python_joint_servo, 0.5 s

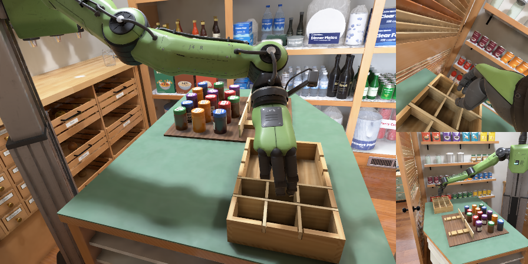R joints 29 52 36 -80 101, 340 -749 1001, 1 -15 -99, -67 -74 10, 17, tips 15 31 124, 24 63 125, 7 63 125, -10 40 66. Torso joints 868. Base. Camera 63 -989 1293, 39 80 -46, 87 -48 -8
arm.servo_j([0.513, 0.909, 0.626, -1.397, 1.766])
arm.gripper.move(0.017)
arm.move_thumb(0.015, 0.031, 0.124)
arm.move_index(0.024, 0.063, 0.125)
arm.move_middle(0.007, 0.063, 0.125)
arm.move_ring(-0.010, 0.040, 0.066)
torso.move(0.868)
base.move(0.000, 0.000, 0.000)

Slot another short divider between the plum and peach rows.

arm.servo_j([0.513, 0.910, 0.632, -1.401, 1.766])
arm.move_thumb(0.016, 0.031, 0.125)
base.move(0.000, 0.000, 0.017)
